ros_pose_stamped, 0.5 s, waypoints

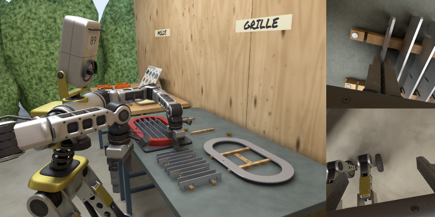R 328 -280 156, 0 0 -100, 0 -100 0, 110. L 431 188 32, 0 0 -100, 54 -84 0, 3. Base. Camera 589 -948 569, -18 95 -27, 98 18 -4
right_pose: {position: {x: 0.3284, y: -0.2800, z: 0.1561}, orientation: {x: -1.000, y: 0.000, z: 0.000, w: 0.000}}
right_gripper: {position: 0.1100}
left_pose: {position: {x: 0.4306, y: 0.1877, z: 0.0322}, orientation: {x: -0.960, y: -0.279, z: -0.001, w: 0.001}}
left_gripper: {position: 0.0030}
base: {forward: 0.0000, left: 0.0000, turn_left: 0.000}

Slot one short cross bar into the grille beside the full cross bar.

left_pose: {position: {x: 0.4302, y: 0.1885, z: 0.0531}, orientation: {x: -0.960, y: -0.279, z: -0.001, w: 0.001}}
left_gripper: {position: 0.0001}
